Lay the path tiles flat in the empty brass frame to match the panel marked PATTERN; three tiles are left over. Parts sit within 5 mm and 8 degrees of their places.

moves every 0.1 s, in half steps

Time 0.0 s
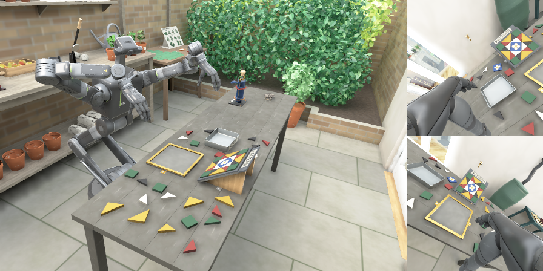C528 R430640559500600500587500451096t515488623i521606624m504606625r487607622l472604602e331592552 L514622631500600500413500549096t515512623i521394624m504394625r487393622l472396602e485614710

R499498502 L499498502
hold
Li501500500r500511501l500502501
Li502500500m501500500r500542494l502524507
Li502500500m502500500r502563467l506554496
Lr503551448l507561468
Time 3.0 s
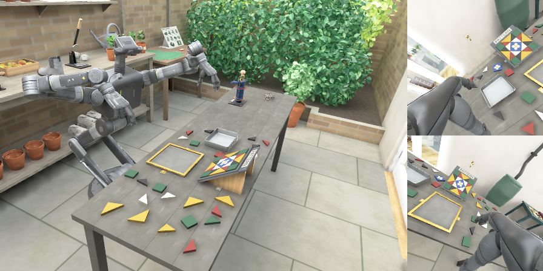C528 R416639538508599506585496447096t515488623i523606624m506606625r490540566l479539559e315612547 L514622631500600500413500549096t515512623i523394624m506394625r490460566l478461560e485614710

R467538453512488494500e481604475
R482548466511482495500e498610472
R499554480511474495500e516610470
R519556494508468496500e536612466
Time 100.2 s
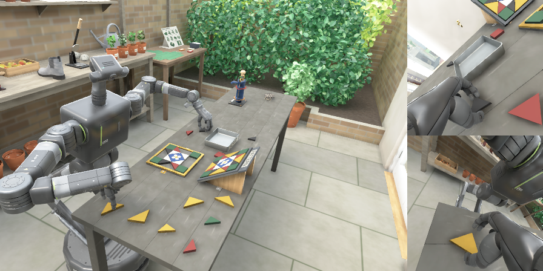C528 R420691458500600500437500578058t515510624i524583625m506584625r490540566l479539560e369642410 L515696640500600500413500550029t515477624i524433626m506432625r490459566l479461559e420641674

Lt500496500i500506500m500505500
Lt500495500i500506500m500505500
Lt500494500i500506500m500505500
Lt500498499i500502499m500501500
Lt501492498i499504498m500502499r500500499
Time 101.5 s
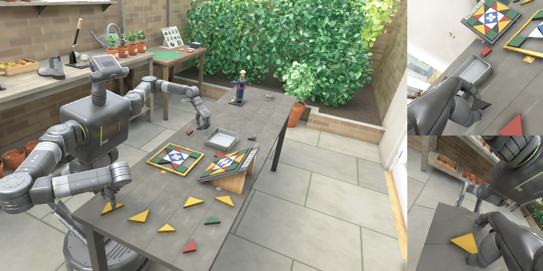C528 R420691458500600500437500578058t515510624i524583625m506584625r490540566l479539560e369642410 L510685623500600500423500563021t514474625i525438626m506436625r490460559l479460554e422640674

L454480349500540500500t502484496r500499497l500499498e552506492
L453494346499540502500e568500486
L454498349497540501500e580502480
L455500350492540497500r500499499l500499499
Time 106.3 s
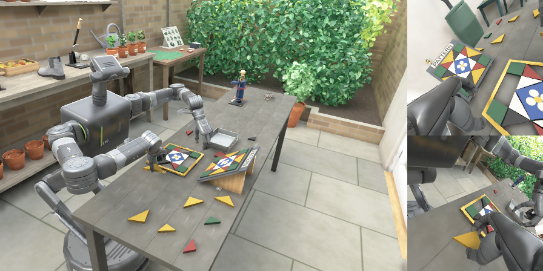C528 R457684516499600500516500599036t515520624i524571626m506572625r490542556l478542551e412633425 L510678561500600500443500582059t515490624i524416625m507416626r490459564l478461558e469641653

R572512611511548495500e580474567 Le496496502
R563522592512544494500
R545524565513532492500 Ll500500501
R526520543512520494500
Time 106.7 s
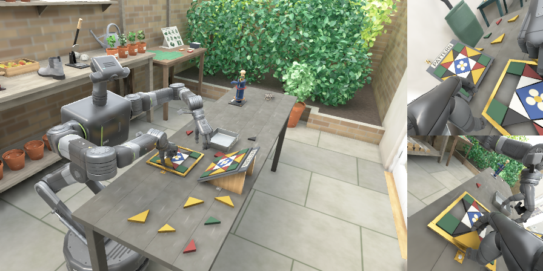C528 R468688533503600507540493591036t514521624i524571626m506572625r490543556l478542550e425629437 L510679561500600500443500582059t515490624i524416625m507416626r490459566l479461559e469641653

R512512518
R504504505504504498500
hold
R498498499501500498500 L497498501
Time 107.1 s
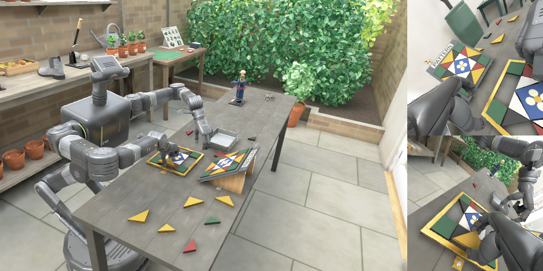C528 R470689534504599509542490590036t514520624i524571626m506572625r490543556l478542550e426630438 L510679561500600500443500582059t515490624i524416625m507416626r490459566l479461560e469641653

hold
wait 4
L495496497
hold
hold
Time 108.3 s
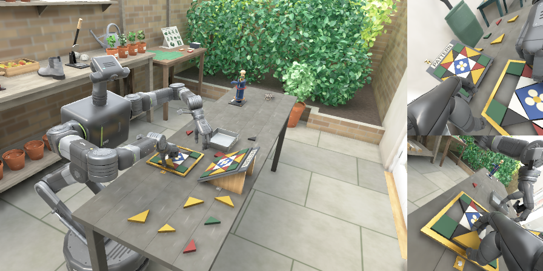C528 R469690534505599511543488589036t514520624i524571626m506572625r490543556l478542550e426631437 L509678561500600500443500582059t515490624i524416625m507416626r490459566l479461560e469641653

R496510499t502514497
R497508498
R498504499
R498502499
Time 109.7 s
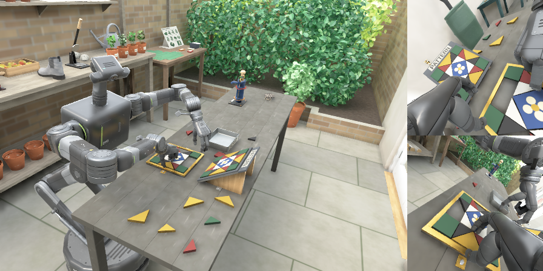C528 R469690533505599510544489589045t515516624i524576626m506577625r490543556l478541551e425631436 L507679554500600500443500582059t515490624i524416625m507416626r490459566l479461560e473641649

R475470420487508505500i500503500r500498507l501498506 L432512373
R466486384488512506500t500501500r500499504l500499503 L431512367500498500500e576494383
R459496362490514508500r500500504 L433512368e570494371
R457498358491514506500r500500502l500500502 L433510368498496499500e560494361
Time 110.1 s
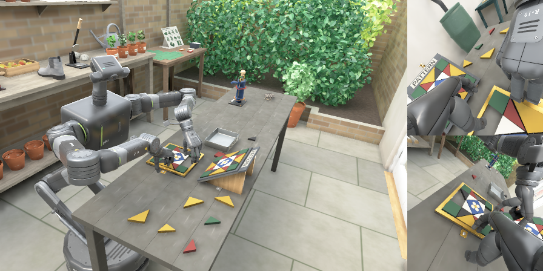C528 R464687514501600502550497586049t515515625i524579626m506579625r490541562l478540556e411627426 L495682530499600500442499581059t515490624i524416625m507416626r490459566l479461560e487640628

R457498358495514504500r500500502 L433512371e548500350
R457496358497516501500r500500502 L433510371e535500344
R455494357500516500500r500500502l501500502 L435512372500498500500e522502342
R455490357499516502500 L433512371e507502342
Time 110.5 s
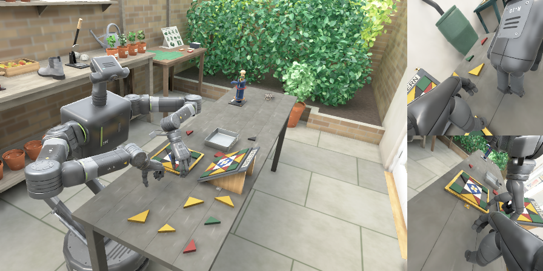C528 R456687486500600500559499581049t515515625i524579626m506579625r490541565l478539558e386631413 L483684505500600500440500580059t515490624i524416625m507416626r490459566l479461560e495640599

R459486359499514502500r500499501 L435512372500498500500e492502343
R460486361499514502500 L435510372498498499500e478502349
R459484359500514500500 L435506372498496499500e466502352
R459484359500516500500 L435502372e454502359
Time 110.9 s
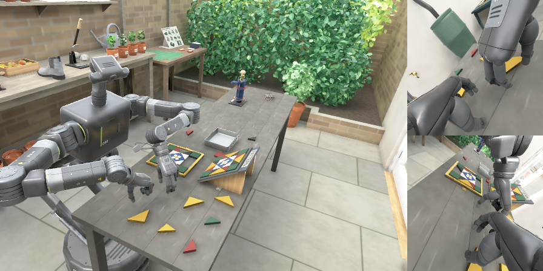C528 R448685459500600501566499575049t515515625i524579626m506579625r490540566l479539559e363635410 L471687480500600500439499579059t515490624i524416625m507416626r490459566l479461560e492640570

R459484359497516501500 L434498374e444500366
R459486362497516501500 L436498378498498499500e434500374
R459486362497514501500 L442504387e431504389
R459484359499514502500 L449512401e431508403
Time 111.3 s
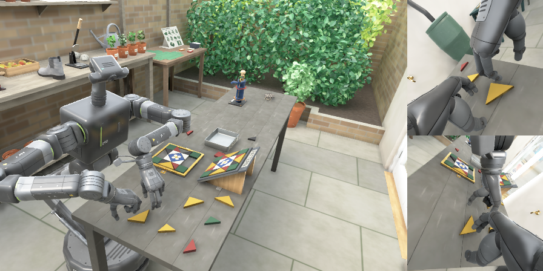C528 R441682432500600500574499568049t515515625i524579626m506579625r490540566l479539559e348638412 L459687456500600501438499578059t515490624i524416625m507416626r490459566l479461560e481640546

R459484359499514502500 L462518428
R459484362499516502500 L476516454
R463486375500514500500 L490510479
R467488390497512501500
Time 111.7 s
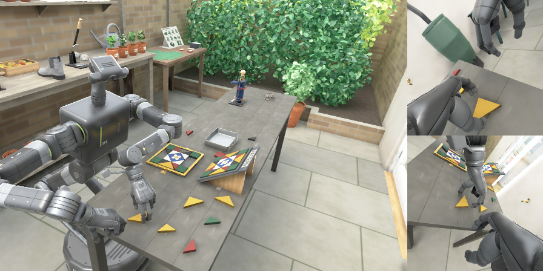C528 R433680405500600501580499560049t515515625i524579626m506579625r490540566l479539559e344639413 L454690445500600501438500578059t515490624i524416625m507416626r490459566l479461560e473642536

R477490421497508501500
R486492449497506501500
R493494478
L499496504500498500500
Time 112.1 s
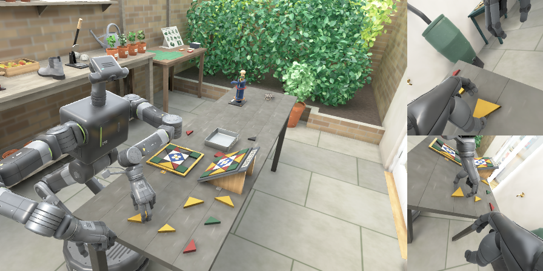C528 R430679393500600500582500557049t515515625i524579626m506579625r490540566l479539559e345639412 L454691444500600500438500578059t515490624i524416625m507416626r490459566l479461560e473642536

hold
hold
L499498502
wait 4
R499496504 L501498506
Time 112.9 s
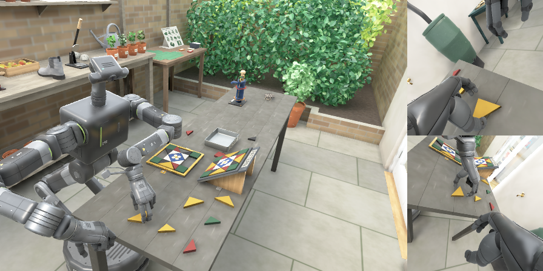C528 R430679393500600500582500557049t515515625i524579626m506579625r490540566l479539559e345639412 L454691444500600500437500578059t515490624i524416625m507416626r490459566l479461560e473642536

R500496507
L501498506
hold
hold
hold
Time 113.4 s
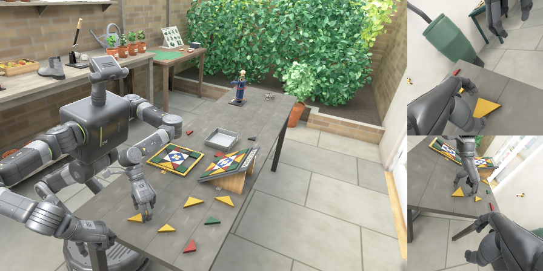C528 R430679394500600500582500557049t515515625i524579626m506579625r490540566l479539559e345639413 L454691445500600500437500578059t515490624i524416625m507416626r490459566l479461560e474642537

L498510503500502500500t500495500i500506500m500505500
L498522503
L499528504t500495500m500505500
L499524504t500496500i500505500m500506500
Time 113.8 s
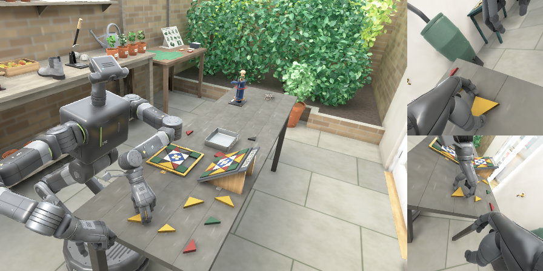C528 R430679394500600500582500557049t515515625i524579626m506579625r490540566l479539559e345639413 L454695445500600500438500578048t516485624i524422625m507422626r490459566l479461560e474644537

L499516504t499496500i500505501m500506500
L498508503t499496500i500504500m500506500
Lt500496500i500505500m500506500
Lt500496500i500506500m500506500
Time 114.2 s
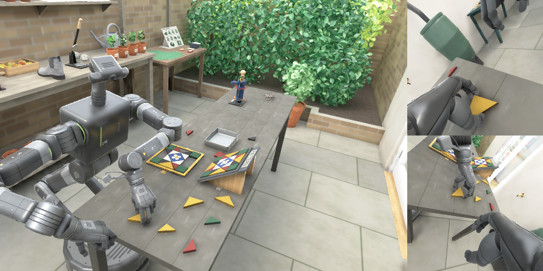C528 R430679394500600500582500557049t515515625i524579626m506579625r490540566l479539559e345639413 L454696445500600500438500578039t515482625i524428625m506428626r490459566l479461560e474645537

Lt500501500m500501500
Lt500494499i499501500m500502499
Lt501488498i499502499m500504498r500500498l500500498
Lt502483497i499504499m500507498r500500497l501500497
L501490503i499505499
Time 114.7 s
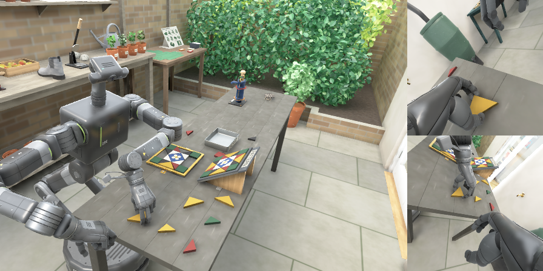C528 R430679394500600500582500557049t515515625i524579626m506579625r490540566l479539559e345639412 L454697445500600500438500578037t515481624i524429625m506429625r490459564l479461558e474645537

L499478504500502500500t501484497i499507498m500508497r500500497l501499497
L496462519500510500500t501485497i499508498r500500497
R499496502 L490452539500522500500l500500498e529472532
L481444580500546500500m500508498r500500497l500500498e555470568
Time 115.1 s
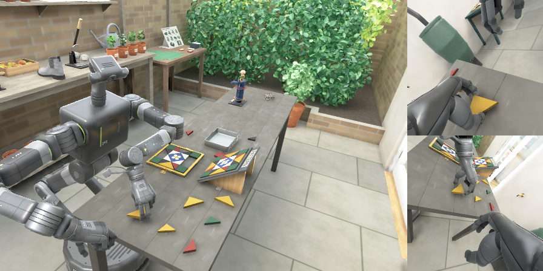C528 R430679393500600500582500557049t515515625i524579626m506579625r490540566l479539559e345639412 L453691448500600500443500582036t515481624i524429625m506429625r490460561l479460555e476643540

L471440612500568500500e570474599
L465456634499580502500t500485497r500499497l500499498e572492618
L464478640499584502500e561506623
L464496640502584501500
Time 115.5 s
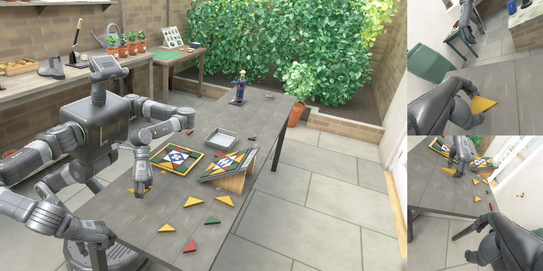C528 R430678394500600500582500557049t515515625i524579626m506579625r490540566l479539559e345639412 L447683470500600500486500599036t515480624i524429625m507429625r491459558l479460553e489640561

L465498639502584501500r499499499l500499499
L463498637499584502500
L463500637495584504500
L467508628494578505500r500499499l500499499
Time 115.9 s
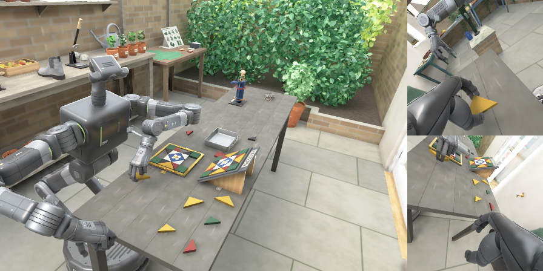C528 R430679393500600500582500557049t515515625i524579626m506579625r490540566l479539559e345639412 L440683496500600498539502592036t515480624i524429625m507429625r490458557l478459552e495644583

L473518613493568507500
L479522583492550509500
L487520554492532509500
L493512527495516507500
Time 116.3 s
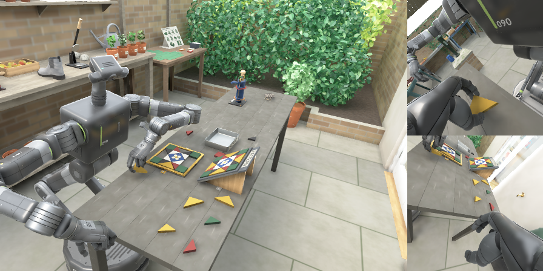C528 R430678394500600500582500557049t515515625i524579626m506579625r490540566l479539559e345639412 L436687512495600493568509573036t515480624i524429625m507429625r490457556l478458551e495652598

hold
hold
hold
B502503503
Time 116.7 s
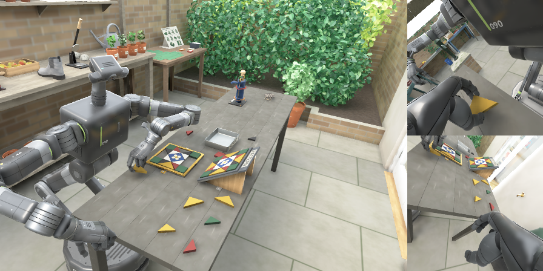C528 R430679393500600500582500557049t515515625i524579626m506579625r490540566l479539559e345639412 L436688514493599493570510571036t515480624i524429625m507429625r490457556l478458551e494654600

B507511511
B515522524
L505500506499500502500 B522534537
B528544547
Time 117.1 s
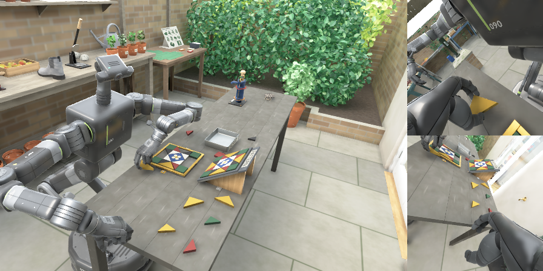C528 R447679402501600500579499562049t515515625i524579626m506579625r490540566l479539559e362639416 L445688522494600493566510575036t515480624i524429625m507429625r490457556l478458551e499654613

B532551553
B534554557
B533554558
B532551555
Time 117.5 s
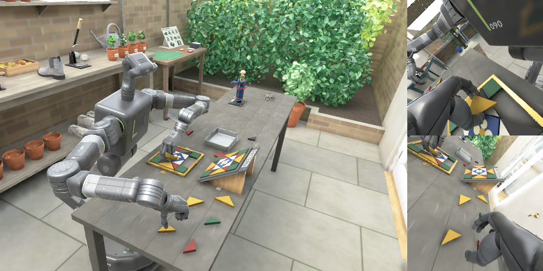C528 R492679430500600500568500574049t515515625i524579626m506579625r490540566l479539559e404639430 L471688548494599491553511584036t515480624i524429625m507429625r490457556l478458551e508654645

B528545549
B523537540
B517527529
B510515516
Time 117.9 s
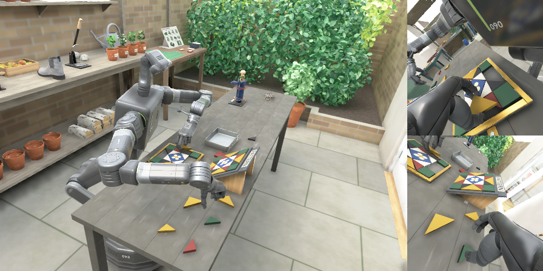C528 R521678456500600500558501581049t515515625i524579626m506579625r490540566l479539559e434639444 L486688570495599490542511590036t515480624i524429625m507429625r490457556l478458551e512654671

hold
hold
hold
hold
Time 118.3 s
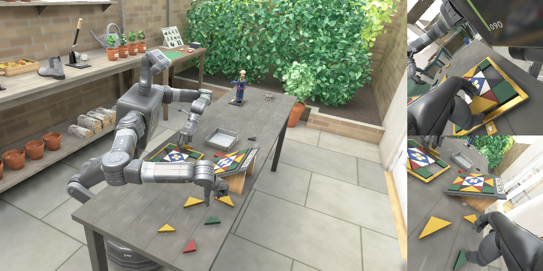C528 R522679456500600500558500582049t515515625i524579626m506579625r490540566l479539559e436639445 L486688571496599491542510590036t515480624i524429625m507429625r490457556l478458551e512654672

hold
hold
Lt502485498
hold
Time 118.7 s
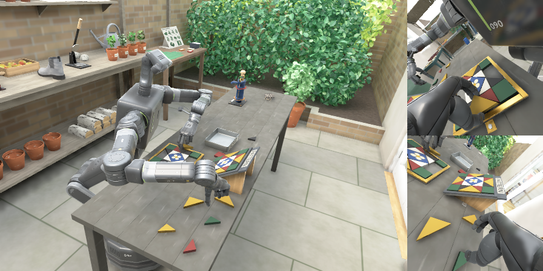C528 R523679457500600500558500582049t515515625i524579626m506579625r490540566l479539559e436639445 L487688571495599491542510590036t515481624i524429625m507429625r490457556l478458551e512654673

hold
hold
hold
R492500490500512500500t500502500i500497500m500497500 L499502497497498501500
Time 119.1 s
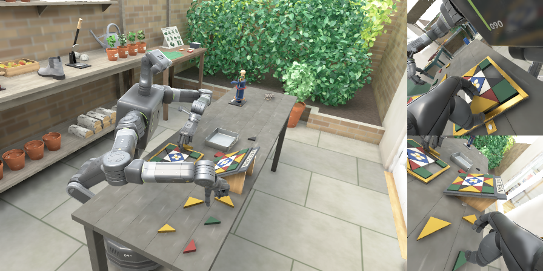C528 R523679457500600500558500582049t515515625i524579626m506579625r490540566l479539559e436639445 L486688571495599491542510590036t515481625i524429625m507429625r490457556l478458551e512654673

R485506473500528500500t500504499m500498499 L497506493
R471514441500558500500t500502500m500498500 L497508493497498501500
R459520418500582500500t500504500i500498500m500498500 L497508498
R453524402500598500500t500499500i500500499m501499500 L497510501
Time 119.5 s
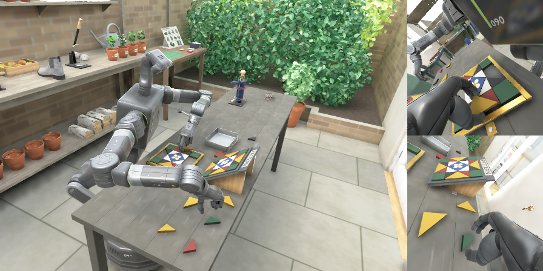C528 R517682444499600500585500552042t515519624i524576626m506576625r490540566l479539559e426641445 L486690570495599489541512591036t515481625i524429625m507429625r490457556l478458551e512655672

R453524399500602500500t500499500 L498512503
R453522399498602499500i500501500 L501510503
R453518402498602499500e437512510 L501506503
R458516410498594499500e454510510 L499502502
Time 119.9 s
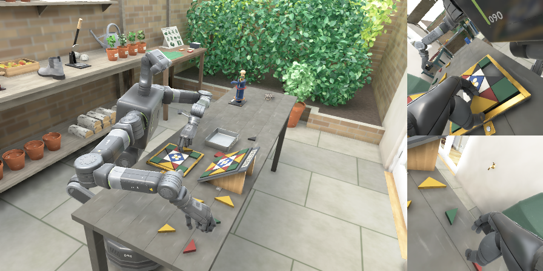C528 R509687425500600500599500488044t515517624i524577625m507576625r490540566l479539559e411644447 L486692570495599489541512591036t515481625i524429625m507429625r490457556l478458551e511657672

R464514422500582500500e474506506
R472516442500560500500 Lt500485497
R482516463500540500500
R491512484
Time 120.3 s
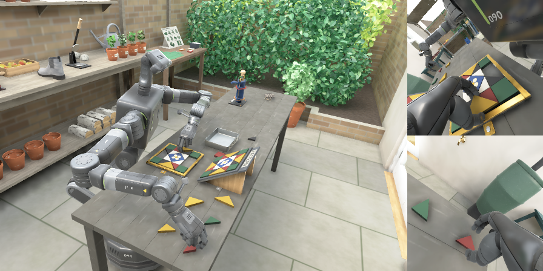C528 R504690414500600501588500453044t515517624i524577625m507576625r490540566l479539559e408644447 L486692570495599489541512591036t515481625i524429625m507429625r490457556l478458551e511657672

hold
hold
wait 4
R502496501500502500500
hold
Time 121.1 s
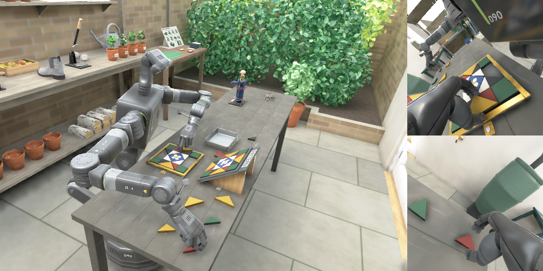C528 R504691414500600500588500452044t515517624i524577625m507576625r490540566l479539559e408644447 L486692570495599489541512591036t515481625i524429625m507429625r490457556l478458551e511657672

hold
hold
R499512502t500503500i500497500m500498500 L501502503t500488498i499505499m500505499
R499524502t500505500i500495500m500495500 L503504502500502500500t500496500i500502500m500502500
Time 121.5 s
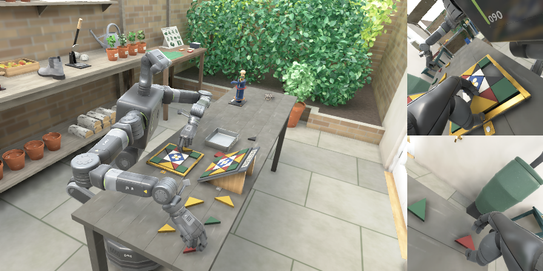C528 R504692414500600501587500451041t515519624i524575625m507575625r490540566l479539559e408644447 L486692570495599489541512591037t515480625i524428625m507429626r490457556l478458551e511657672

R499530502t500505500i500495500 Lt500501500i500499500m500499500
R501522503t500505500i500495500m500495500 Lt500502500i500499500
R501516503t500504500i500495500m500496500 L501496503t499503500i500499500m500499499
Rt500504500i500495500m500496500 L504488505t499504500i500498500m500498500
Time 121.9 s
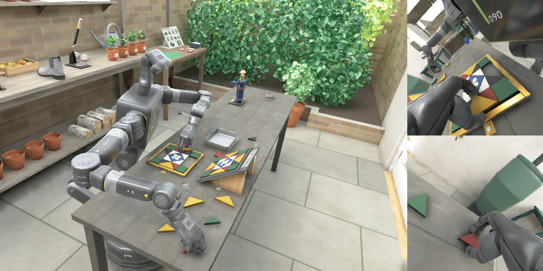C528 R505697414500600501587500451029t515524624i524569625m507569625r490540566l479539559e408644447 L486692570495599490541511590041t516482625i525426626m506427625r490457556l478458551e512657672

R501500503t500504500i500495500m500496500 L516472511504496498500t499506500i499496500m500494500r500501501l500501501
Rt500505500i500495500m500496500 L536460518508490496500t499503500m500495500r500503503l500500503
Rt500500499i500499500m500496500 L574456534512480494500t500501500r500502506l500501504
Rm500495500 L607462550513474495500t500499500i500499500l501502506
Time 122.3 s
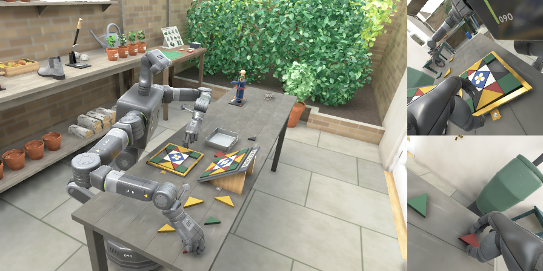C528 R505697414500600501587500451025t515525624i524566626m507565625r490540566l479539559e408644447 L496685574499600495534505594049t515486625i524422626m507422625r490460560l478459554e511652674

Rt501507499i500496499m499499500 L630474561512468496500r500500503e479470548
R499496502t501513498i499494499m499498499r500500497l500500498 L635488565508466498500r500500502l500501502e476480545
R499488502t501511498i499495499m500499499 L635498565506466499500r500500502l500500502e477490540
R499478504498498499500t501510497i499494498m500497498r500500497l501500497 L634498563501468498500r500500502e480496532
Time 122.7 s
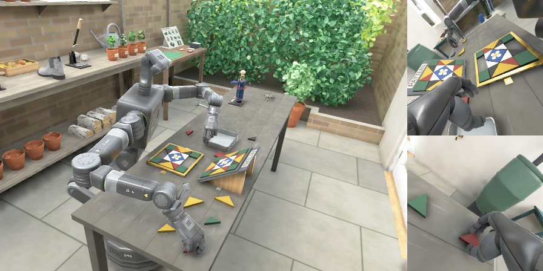C528 R505696414500600501587500451023t515528624i524566626m506565625r490540564l479539557e408644447 L521683587499600500513500599048t515485625i524422626m507422625r490460564l478460558e507648683

R498464520498490499500t501510498i499493498m500496498r500500497 L635498565501468498500r500500502e485498521
R497454547500478500500r500500497l501501498 L635498565501466498500r500500502l501501501e491498513
R495442591500456500500r500500497l500500498 L635498565500466500500e498498503
R493440629500436500500t501511497r500500497l500500498 L634500563498466499500e503498495
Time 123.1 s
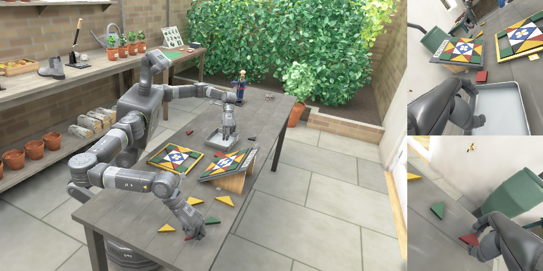C528 R504687425500600500595500469022t515527624i524565626m506565625r490540560l479540555e405645448 L547683599499600500491500600048t515485625i524422626m507422625r490460566l479461560e505647686

R492456652500422500500t501512497i499493498m500496498l500500498 L634498563499468497500e509496487
R491478657500420500500t501513496i499492498m500495498r500501497l500501498 L631498564501468498500e515494479
R490496658502418501500t501514496m500494498l500501498 L634498563501466498500e522494469
R492498660502418501500i498491497 L632504562501466498500e526496459
